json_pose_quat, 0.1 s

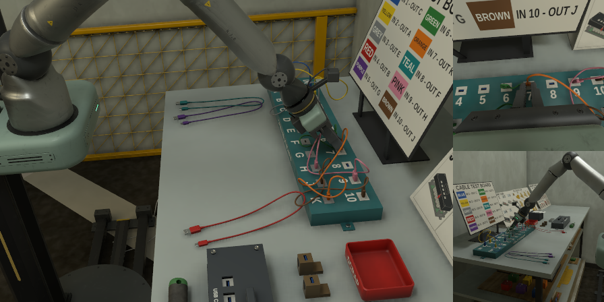R 715 -143 59, 61 -3 -79, -1 -100 3, 10. Camera 432 -1040 656, 3 83 -55, 100 -7 -5
{"arm": {"position": [0.715, -0.143, 0.059], "rotation": [0.015, 0.947, 0.002, 0.320], "gripper": 0.010}}

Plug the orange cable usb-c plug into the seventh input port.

{"arm": {"position": [0.715, -0.144, 0.051], "rotation": [0.002, 0.950, -0.001, 0.311], "gripper": 0.005}}
